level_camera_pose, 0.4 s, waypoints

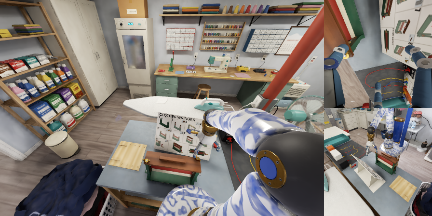R 238 562 344, 11 99 9, 75 -14 65, 139, tips 0 -80 145, 66 38 146, -66 38 147. Base. Camera 1625, 0 63 77, 100 0 0
R559641336511599509575486565139t500500500i500500500m500500500 B500500500

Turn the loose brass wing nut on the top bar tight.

R567641332511599509575486564135t500506501i500500501
